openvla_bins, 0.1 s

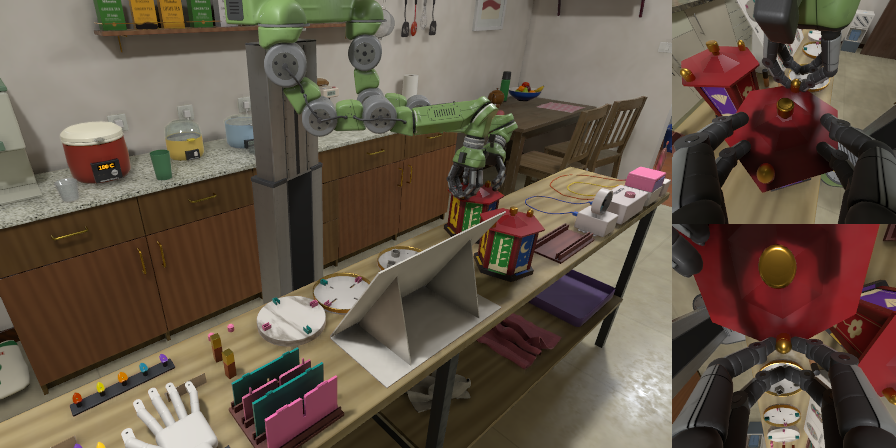R 396 -95 1351, -13 93 35, 65 35 -68, 11, tips 19 -13 146, 18 14 146, -18 6 143, -18 -5 143. L 482 -143 1427, -45 82 -35, -84 -25 48, 80, tips 19 48 147, 18 -48 146, -18 -48 147, -18 48 146. Base. Camera 709, 0 -89 -46

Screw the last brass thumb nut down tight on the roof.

127 127 130 129 166 147 0 128 128 128 128 128 128 128 128 128 128 128 128 128 128 128 128 128 128 161 128 128 128 128 128 128 128 128 128 128 128 128 128 128 128
